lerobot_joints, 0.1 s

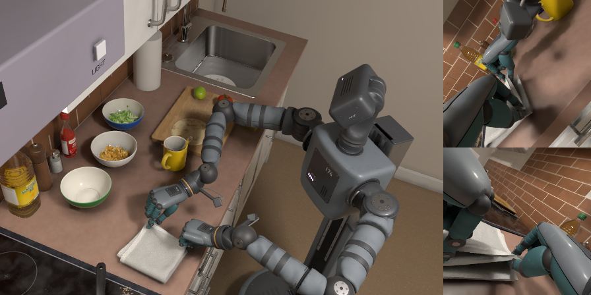R joints 80 45 -94 103 8 -48 86, 601 -103 43, 55 11 -83, 82 15 56, 0, tips 16 36 126, 17 52 126, 6 45 63, -10 43 56, -22 42 51. L joints 77 37 -81 98 68 -40 3, 522 -7 32, 28 -15 -95, -47 84 -27, 0, tips 14 -40 125, 16 -55 127, 6 -45 63, -10 -43 56, -22 -42 51. Torso joints 699. Camera 868 664 1116, -38 -63 -68, -90 41 12
{"right_j1.pos": 80.1, "right_j2.pos": 44.6, "right_j3.pos": -94.2, "right_j4.pos": 103.1, "right_j5.pos": 7.6, "right_j6.pos": -48.2, "right_j7.pos": 85.9, "right_grip.pos": 0, "right_thumb_x.pos": 15.9, "right_thumb_y.pos": 35.8, "right_thumb_z.pos": 125.5, "right_index_x.pos": 17.2, "right_index_y.pos": 51.8, "right_index_z.pos": 125.8, "right_middle_x.pos": 6.4, "right_middle_y.pos": 44.6, "right_middle_z.pos": 62.7, "right_ring_x.pos": -10.0, "right_ring_y.pos": 43.3, "right_ring_z.pos": 55.5, "right_little_x.pos": -21.7, "right_little_y.pos": 41.6, "right_little_z.pos": 50.9, "left_j1.pos": 77.2, "left_j2.pos": 36.5, "left_j3.pos": -80.6, "left_j4.pos": 98.3, "left_j5.pos": 67.7, "left_j6.pos": -40.5, "left_j7.pos": 2.9, "left_grip.pos": 0, "left_thumb_x.pos": 13.5, "left_thumb_y.pos": -40.1, "left_thumb_z.pos": 124.8, "left_index_x.pos": 16.0, "left_index_y.pos": -55.5, "left_index_z.pos": 126.6, "left_middle_x.pos": 6.5, "left_middle_y.pos": -44.8, "left_middle_z.pos": 62.9, "left_ring_x.pos": -10.1, "left_ring_y.pos": -42.8, "left_ring_z.pos": 55.6, "left_little_x.pos": -22.1, "left_little_y.pos": -41.8, "left_little_z.pos": 50.9, "t1.pos": 699.2}

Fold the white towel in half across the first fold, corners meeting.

{"right_j1.pos": 79.9, "right_j2.pos": 44.8, "right_j3.pos": -94.2, "right_j4.pos": 102.9, "right_j5.pos": 7.3, "right_j6.pos": -48.3, "right_j7.pos": 86.0, "right_grip.pos": 0, "right_thumb_x.pos": 14.9, "right_thumb_y.pos": 36.8, "right_thumb_z.pos": 123.5, "right_index_x.pos": 16.2, "right_index_y.pos": 54.8, "right_index_z.pos": 124.8, "right_middle_x.pos": 6.4, "right_middle_y.pos": 42.6, "right_middle_z.pos": 69.7, "right_ring_x.pos": -10.0, "right_ring_y.pos": 41.3, "right_ring_z.pos": 61.5, "right_little_x.pos": -20.7, "right_little_y.pos": 40.6, "right_little_z.pos": 53.9, "left_j1.pos": 77.0, "left_j2.pos": 36.8, "left_j3.pos": -80.8, "left_j4.pos": 98.5, "left_j5.pos": 67.7, "left_j6.pos": -40.7, "left_j7.pos": 2.8, "left_grip.pos": 0, "left_thumb_x.pos": 15.5, "left_thumb_y.pos": -38.1, "left_thumb_z.pos": 122.8, "left_index_x.pos": 16.0, "left_index_y.pos": -55.5, "left_index_z.pos": 124.6, "left_middle_x.pos": 6.5, "left_middle_y.pos": -43.8, "left_middle_z.pos": 69.9, "left_ring_x.pos": -10.2, "left_ring_y.pos": -40.8, "left_ring_z.pos": 61.6, "left_little_x.pos": -21.1, "left_little_y.pos": -40.8, "left_little_z.pos": 53.9, "t1.pos": 699.2}
